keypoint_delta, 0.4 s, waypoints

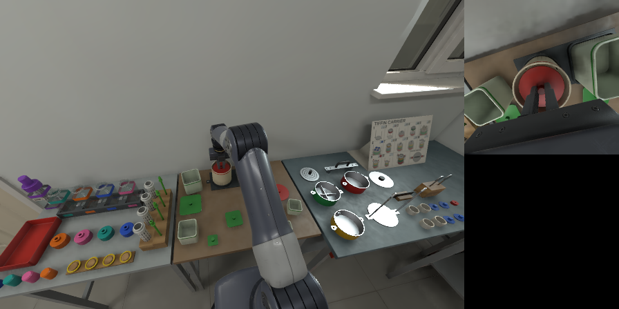R -58 654 628, 0 100 0, 98 0 18, 16. Base. Camera 769, 0 67 74, 100 0 0

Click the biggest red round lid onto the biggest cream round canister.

R500495500486501497513501502 B500500500
